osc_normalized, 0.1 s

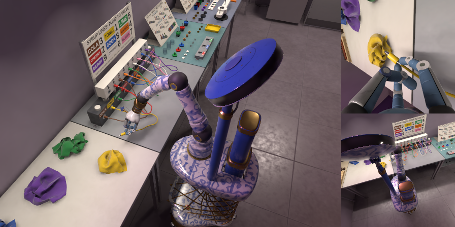R 516 92 941, 25 59 -76, -51 -59 -63, 18, tips 0 28 101, 10 5 146, -10 5 146. Base. Camera -134 858 2169, 28 -61 -74, -92 -40 -1

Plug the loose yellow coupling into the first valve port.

[0.072, -0.120, 0.071, 0.087, 0.021, -0.176, 0.96, 0.000, 0.000, 0.000, 0.000, 0.000, 0.000, 0.000, 0.000, 0.000, 0.000, 0.000, 0.000]
